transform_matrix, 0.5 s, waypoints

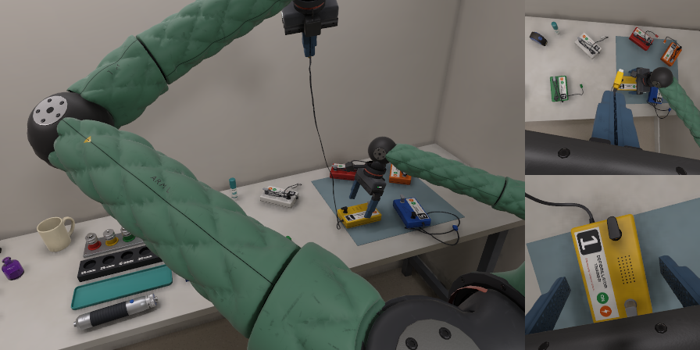R 822 -119 58, 0 30 -95, 100 -2 0, 103. L 742 90 624, 46 -17 -87, -21 -97 7, 1. Camera -66 406 845, 82 -18 -54, -26 -96 -8
right matrix: 0.020 1.000 0.001 0.822 0.953 -0.020 0.304 -0.119 0.304 -0.005 -0.953 0.058; gripper: 0.103
left matrix: 0.862 -0.214 0.460 0.742 -0.153 -0.974 -0.168 0.090 0.484 0.074 -0.872 0.624; gripper: 0.001

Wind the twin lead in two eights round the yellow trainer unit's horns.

right matrix: 0.020 1.000 0.004 0.822 0.953 -0.020 0.303 -0.119 0.303 -0.002 -0.953 0.025
left matrix: 0.861 -0.215 0.460 0.743 -0.152 -0.974 -0.169 0.090 0.485 0.076 -0.872 0.624; gripper: 0.000
